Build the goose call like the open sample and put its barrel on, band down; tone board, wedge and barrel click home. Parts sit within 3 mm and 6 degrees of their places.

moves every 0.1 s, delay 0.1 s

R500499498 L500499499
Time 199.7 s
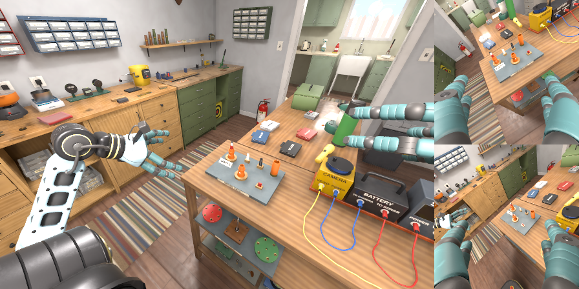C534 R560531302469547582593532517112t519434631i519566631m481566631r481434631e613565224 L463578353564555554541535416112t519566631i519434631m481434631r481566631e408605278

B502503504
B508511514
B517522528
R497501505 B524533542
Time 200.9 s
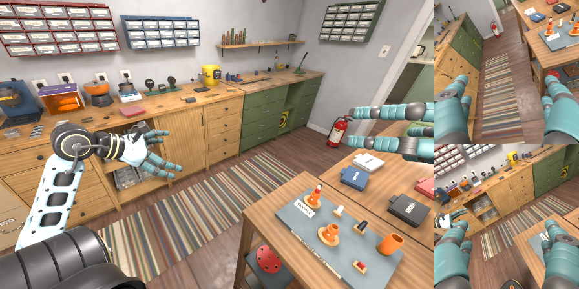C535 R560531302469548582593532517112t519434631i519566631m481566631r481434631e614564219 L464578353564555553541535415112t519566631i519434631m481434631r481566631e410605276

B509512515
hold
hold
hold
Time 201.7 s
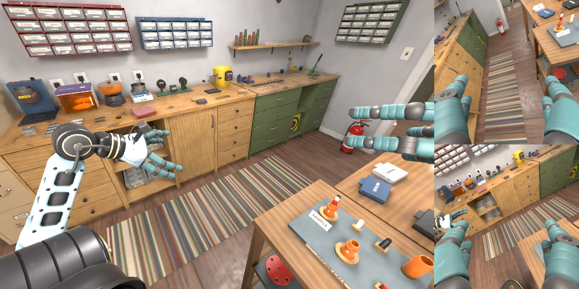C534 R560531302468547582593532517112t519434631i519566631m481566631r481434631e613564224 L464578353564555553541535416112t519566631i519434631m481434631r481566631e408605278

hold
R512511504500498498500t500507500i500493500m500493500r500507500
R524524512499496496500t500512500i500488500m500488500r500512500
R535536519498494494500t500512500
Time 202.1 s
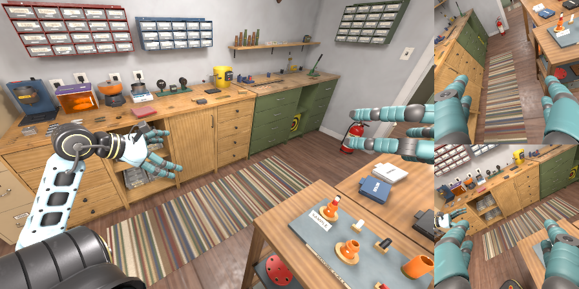C534 R562533303468548582593531518109t519438631i519563631m481563631r481437631e613565224 L464578353564555554541535416112t519566631i519434631m481434631r481566631e408605279

R541541522498493493500t500511499i500489499m500489499r500511499
R544544523499493492500t500511500i500489500m500489500r500511500
R545546523499492492500t500511500i500489500m500489500r500511500
R544547523498492492500t500512500i500488500m500488500r500512500
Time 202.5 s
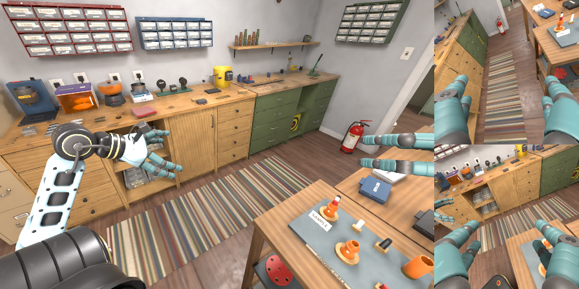C534 R575546311465552578594525525080t519452631i519549631m481549631r481451631e613573220 L463578353564555554541535416112t519566631i519434631m481434631r481566631e408605278

R543548523498492492500t500512500i500489500m500489500r500511500
R541549522498493492500t500512500i500489500m500489500r500511500
R540551521498493492500t500512500i500488500m500488500r500512500
R538553520498493491500t500512500i500488500m500488500r500512500
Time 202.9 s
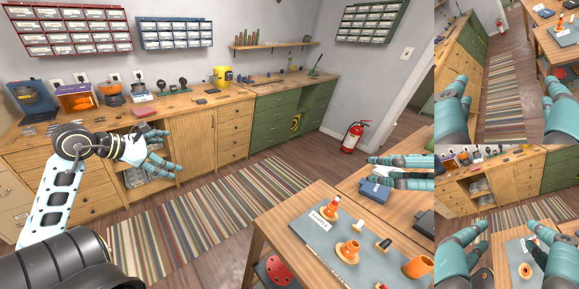C534 R589562319463556574593517534054t519467631i519537631m481537631r481463631e612578218 L463578353564555554541535416112t519566631i519434631m481434631r481566631e408605278

R536554519499493491500t500512500i500488500m500488500r500512500
R534555519499493491500t500512500i500488500m500488500r500512500
R533556518499492491500t500506500i500488500m500488500r500512500
R532558517498492491500t500505500i500494500m500494500r500506500
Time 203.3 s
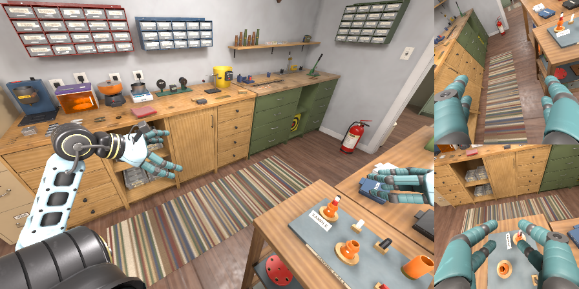C534 R601580326462561569590509542026t519481631i519523631m481523631r481477631e610582220 L463578353564555554541535416112t519566631i519434631m481434631r481566631e408605278

R530558516498493492500i500494500m500494500r500506500
R526556514498493492500t500505499i500494498m500494498r500506498
R522550512499494493500t500501500i500498500m500498500r500502500
R514534507499496494500i500499500m500499500
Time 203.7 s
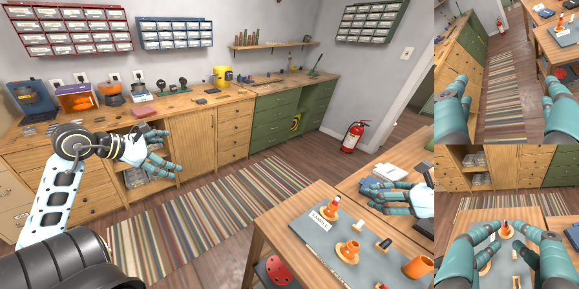C534 R611600331461566564587503550014t519485631i519516631m481516631r481484631e607583225 L463578353564555554541535416112t519566631i519434631m481434631r481566631e408605278

R507518503t500498500
hold
hold
hold
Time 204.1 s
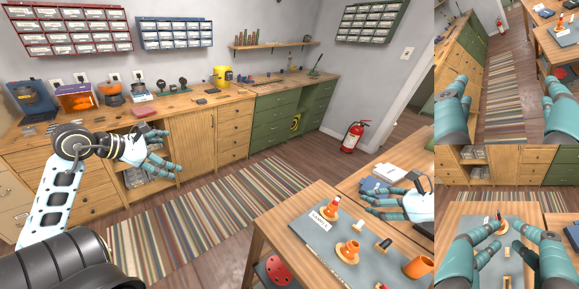C534 R614606332462568563585500552016t519484631i519516631m481516631r481484631e605584228 L463578353564555554541535416112t519566631i519434631m481434631r481566631e408605278

hold
hold
hold
R500498498
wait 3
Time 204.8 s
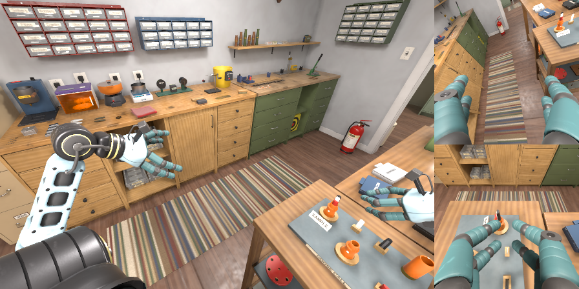C534 R614606332462568563586500552016t519484631i519516631m481516631r481484631e606584228 L463578353564555554541535416112t519566631i519434631m481434631r481566631e408605278

hold
R501515497
R502530496500501500500
R503541496
R502541497
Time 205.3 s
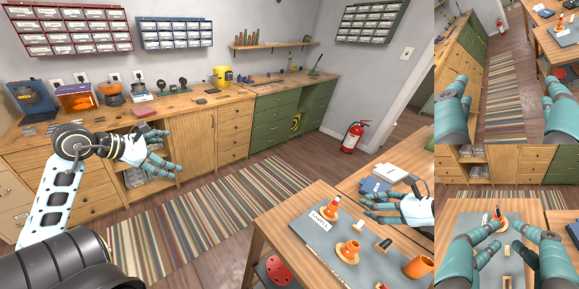C534 R614612332463568563586500551016t519484631i519516631m481516631r481484631e605585228 L463578353564555554541535416112t519566631i519434631m481434631r481566631e408605278

R501536498
R500528498
R499517499
hold
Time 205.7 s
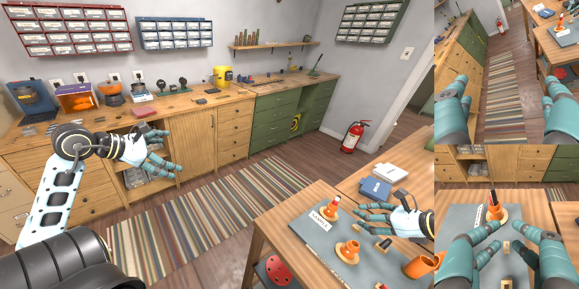C534 R615623332463568563586500551016t519484631i519516631m481516631r481484631e603589227 L463578353564555554541535416112t519566631i519434631m481434631r481566631e408605278

hold
R500500498
hold
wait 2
Rm500497501r500503501
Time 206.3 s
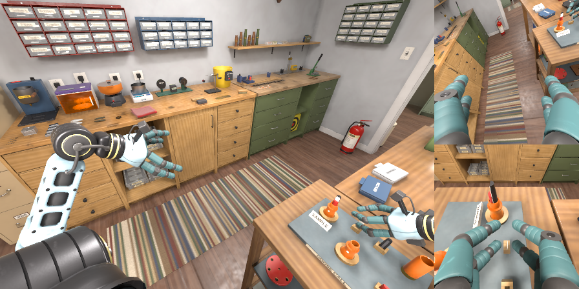C534 R614625332463568563586500551016t519484631i519516631m481516631r481484631e602590227 L463578353564555554541535416112t519566631i519434631m481434631r481566631e408605278

Rm500493498r500507498
Rr500507498
Rm500492497r500508497
Rm500494498r500507498
Rm500495498r500506498
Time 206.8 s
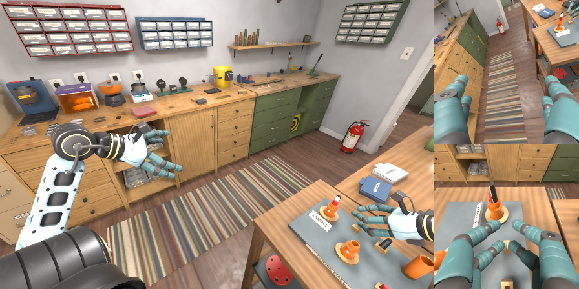C534 R614625332463568563586500551016t519484631i519516631m481510630r481490630e602590227 L463578353564555554541535416112t519566631i519434631m481434631r481566631e408605278

Rm500495499r500506499
Rm500495499r500506498
Rr500506498
Rm500494498r500507497
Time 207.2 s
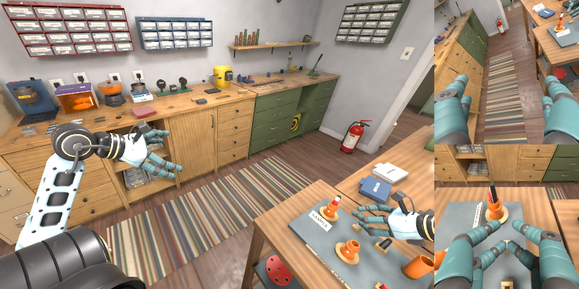C534 R614625332463568563586500551016t519484631i519516631m481507629r481493630e602590227 L463578353564555554541535416112t519566631i519434631m481434631r481566631e408605278

Rm500493497
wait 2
R500488499e504494499
R499475498
R497461495
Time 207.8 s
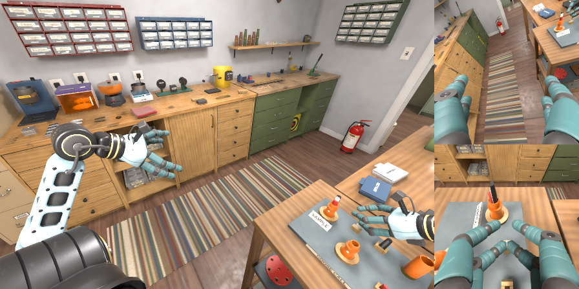C534 R614624332463568563586500551016t519484631i519516631m481507630r481494630e603590227 L463578353564555554541535416112t519566631i519434631m481434631r481566631e408605278

R493454489501500498500
R481455477505500493500
R468463463508500487500
R456476454511500483500
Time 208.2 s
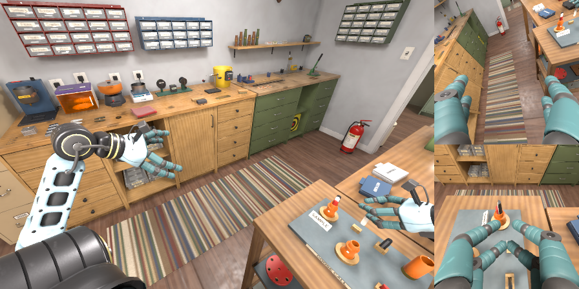C534 R612611329465568564586496551016t519484631i519516631m481507630r481494630e606587222 L463578353564555554541535416112t519566631i519434631m481434631r481566631e408605278

R448487451511500482500
R448500458510499484500e504505445
R454509468508498487500
R469511481
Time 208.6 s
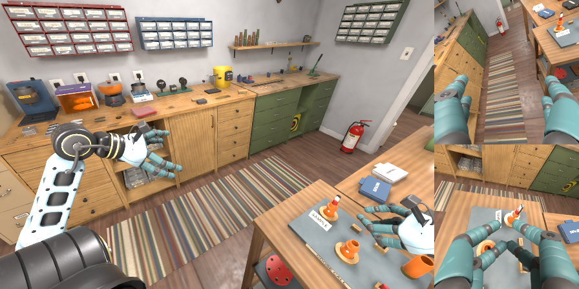C534 R598605315480566572584473548016t519484631i519516631m481507630r481494630e610591202 L463577353564555554541535416112t519566631i519434631m481434631r481566631e408605279

R483507490503499497500
hold
hold
hold
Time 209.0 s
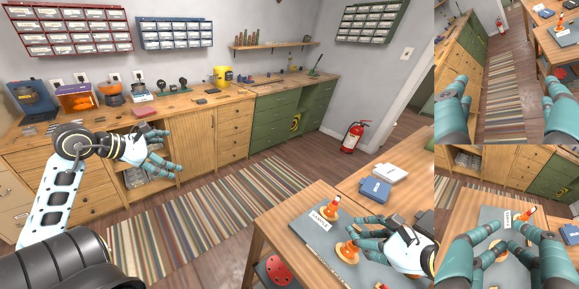C534 R591608310483564575581466547016t519484631i519516631m481507630r481494630e609592195 L464578353564555554541535416112t519566631i519434631m481434631r481566631e408605279

hold
hold
R500500499501499500500
R501500498504498502500
R502501496506497503500
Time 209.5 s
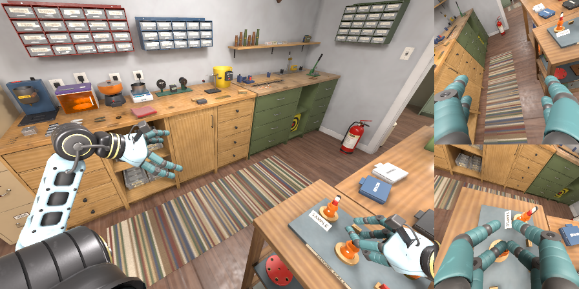C534 R590608310482563575581466548016t519484631i519516631m481507630r481494630e609592195 L464578353564555554541535416112t519566631i519434631m481434631r481566631e408605279

R501503496506498503500
R501505497
R500507499
R500507499
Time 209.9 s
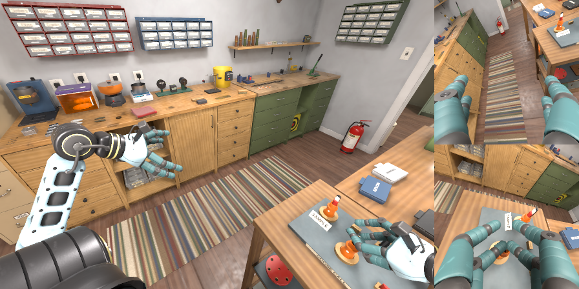C534 R591609310479558578581465547016t519484631i519516631m481507630r481494630e609592192 L464577353564555554541535416112t519566631i519434631m481434631r481566631e408605279

R500507499
R500507499
R501507499
R501507500
